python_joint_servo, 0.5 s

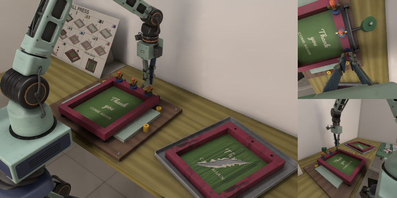R joints 0 29 -14 98 8 54 -107, 523 -97 939, 0 0 -100, 100 -2 0, 14. Torso joints 324. Base. Camera -387 -781 1621, 66 49 -56, 62 -79 3
arm.servo_j([0.007, 0.503, -0.245, 1.718, 0.148, 0.936, -1.864])
arm.gripper.move(0.014)
torso.move(0.324)
base.move(0.000, 0.000, 0.000)

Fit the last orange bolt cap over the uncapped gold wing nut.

arm.servo_j([0.005, 0.452, -0.248, 1.673, 0.127, 1.031, -1.847])
arm.gripper.move(0.050)
